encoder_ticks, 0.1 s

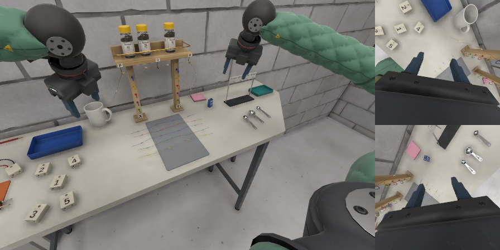R joints 72 85 -50 126 -98 96 84, 609 -514 251, 37 -12 -92, -68 -71 -18, 66. L joints 113 33 -94 124 -92 90 131, 633 16 250, 38 7 -92, 61 -77 19, 66. Torso joints 583. Camera 137 -45 504, 68 -37 -63, -48 -88 0
2872,3012,1474,3481,932,3143,3000,66,3337,2420,974,3459,1003,3077,3533,66,583

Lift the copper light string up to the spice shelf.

2872,3013,1475,3482,933,3143,3000,66,3337,2419,975,3459,1004,3078,3535,66,583
